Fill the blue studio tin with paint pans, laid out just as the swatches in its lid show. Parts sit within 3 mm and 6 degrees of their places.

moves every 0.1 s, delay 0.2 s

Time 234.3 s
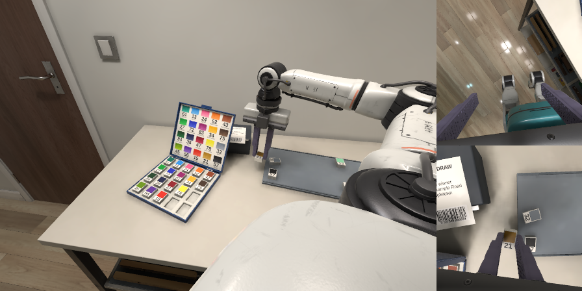C535 R532603380500600501589500455025e592538334 L442542240500600500557500582128e412489173 E445535

R451500465499501500500
R450501466
R449500468
R448500470e462499521 Le500499500
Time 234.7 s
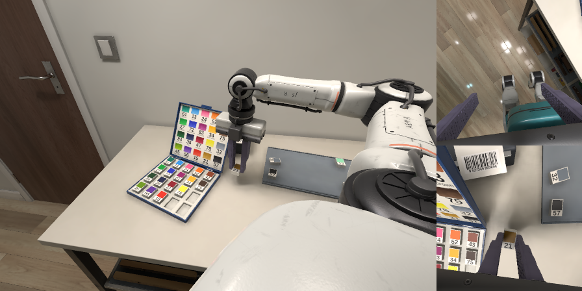C535 R511604365501600500589499454025e582539341 L442542240500600500557500582128e412489173 E445535

R447500472
R446500475
R447503476
R451506480500501501500
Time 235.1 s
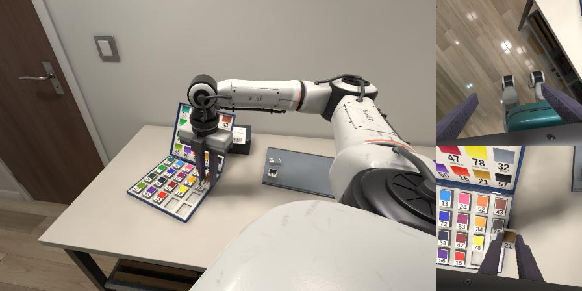C535 R488604352501600500589499454025e562539350 L442542240500600500557500582128e412489173 E445535

R457509484
R470510490
R483508495e485498502
R493505498e495498500
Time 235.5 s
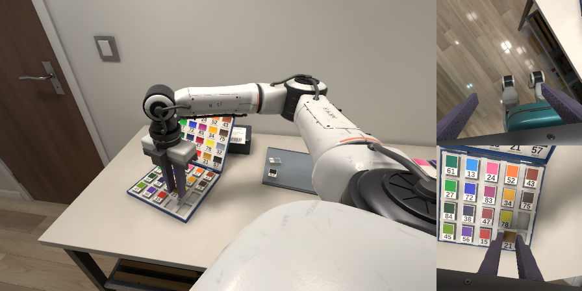C535 R470607345501600500588499453025e544541354 L442542240500600500557500582128e413489173 E445535

hold
hold
hold
hold
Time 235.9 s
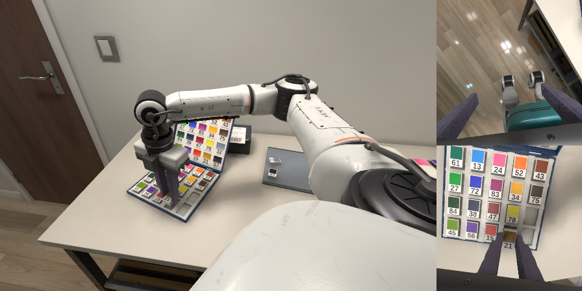C535 R468608345500600500588500453025e542540354 L442542240500600500557500582128e412489173 E445535

hold
R501500500
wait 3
R500504501
R500509501
R500511500
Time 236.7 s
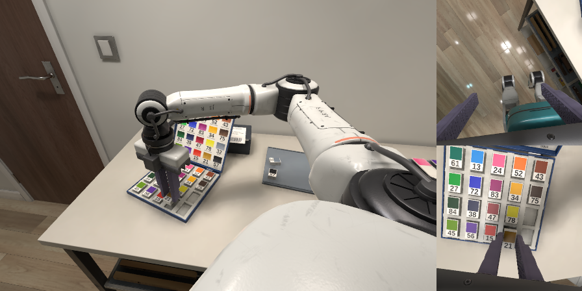C535 R468608345500600500588500453025e543540354 L442542240500600500557500582128e412489173 E445535

R500510500
R500509500
R500507500500500500510
R500504500500500500505
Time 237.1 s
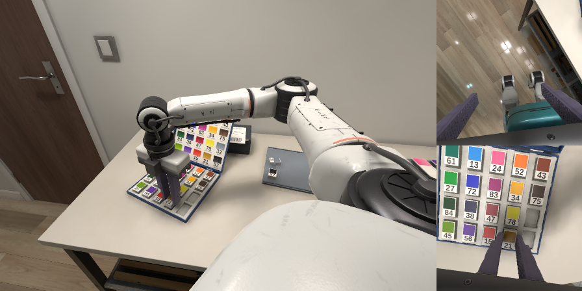C535 R468613345500600500588500453025e543542354 L442542240500600500557500582128e412489173 E445535

hold
hold
R500500500
hold
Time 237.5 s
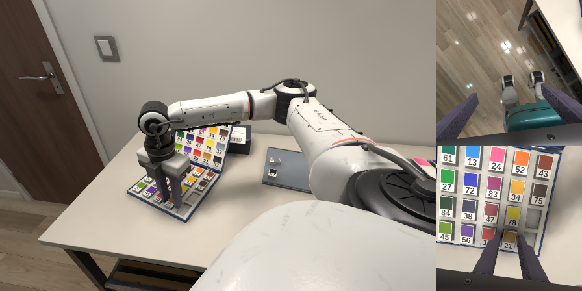C535 R468614345500600500588500453035e543542354 L442542240500600500557500582128e412489173 E445535

hold
hold
R500494500
R502486501500499500500
R510479506500495500500
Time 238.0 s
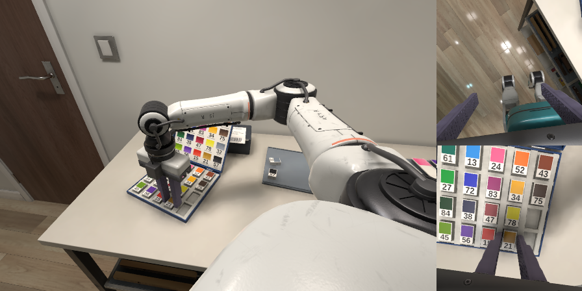C535 R468614345500600500588500453030e543542354 L442542240500600500557500582128e412489173 E445535

R520476511500489500510
R534480518500480500500
R545486524500472500500
R551493527500467500500
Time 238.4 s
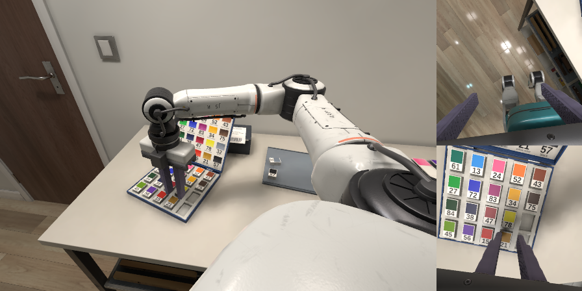C535 R474605348500600500593500465030e552539353 L442542240500600500557500582128e412489173 E445535

R552498528500464500500
R553500528500463499500
R553501529500464499500
R553500529500464499500
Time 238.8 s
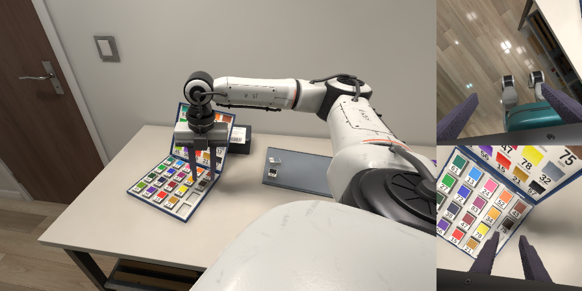C535 R497603360499600500599501514040e573539346 L442542240500600500557500582128e412489173 E445535

R553500528500463499500
R553500528500463499500
R553500529500463500500
R553501529501463500500e521503482 Le500499500
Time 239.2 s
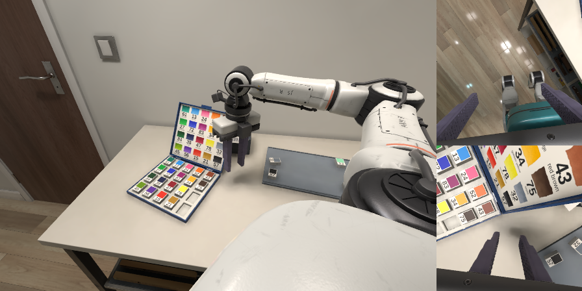C535 R520603373500600500577500563040e588539337 L442542240500600500557500582128e412489173 E445535

R552502528501464500500
R547506525500466499500
R540509521500468499500
R528509515501476500500
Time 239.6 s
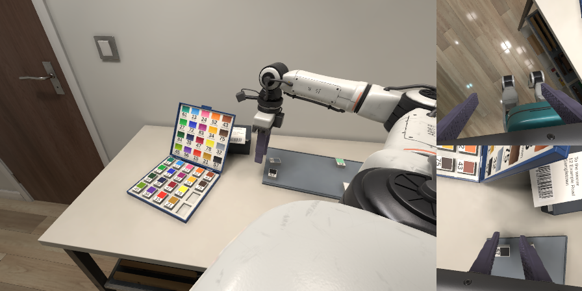C535 R543603385499600500534501594040e595540331 L442542240500600500557500582128e412489173 E445535

R516508509501485500500
R507505504
R501501502500498499500
R500500500
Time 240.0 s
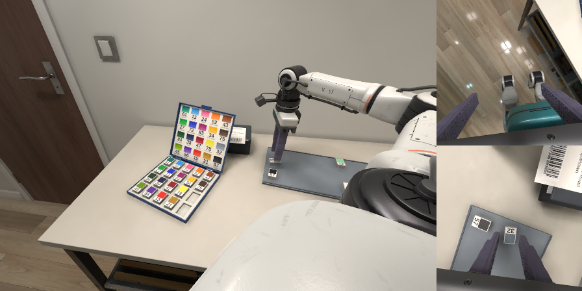C535 R554607391499600500504500600040e597539329 L442542240500600500557500582128e412489173 E445535

hold
R500501500
R499505500
R499510499
